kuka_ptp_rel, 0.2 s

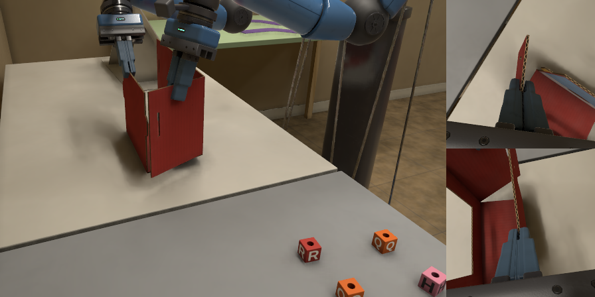R joints 27 11 101 42 -107 103, 513 -277 173, 30 57 -76, 90 -44 2, 2. L joints -37 25 88 -10 -95 -149, 552 -91 177, 35 -4 -93, -6 -100 2, 6. Torso joints 742. Base. Camera 1028 411 418, -69 -56 -46, -64 77 2

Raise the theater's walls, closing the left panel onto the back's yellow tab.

R: GRIP(0.3)
L: PTP_REL {A1 0.24, A2 2.34, A3 -4.06, A4 2.33, A5 0.39, A6 -6.07}
L: GRIP(0.0)
